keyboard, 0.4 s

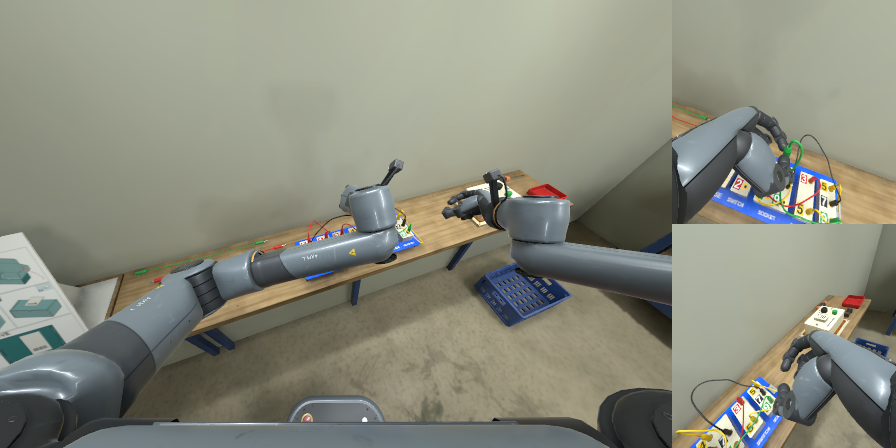R 288 406 423, -58 70 43, 70 15 70, 8, tips 17 29 107, 25 63 109, 6 44 75, -13 40 67. L 90 410 449, 53 70 48, 77 -16 -61, 0, tips 18 -36 108, 25 -57 109, 6 -45 63, -14 -43 56. Base. Head 0 48. Camera 622, 0 74 67, 100 0 0

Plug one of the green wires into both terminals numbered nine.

R> d5 s3 e1 L> a25 w2 q3 B 0 0 -2.9
